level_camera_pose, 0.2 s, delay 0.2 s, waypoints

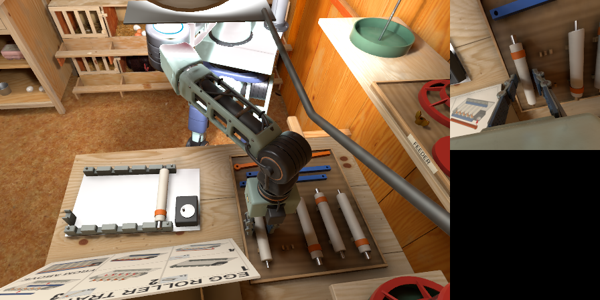R 110 625 261, 0 100 -1, 99 0 12, 40. Base. Camera 662, 3 78 62, 100 -4 0
R528656315500600499599500512040 B500500500

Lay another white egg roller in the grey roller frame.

R528656315500600500599500512020
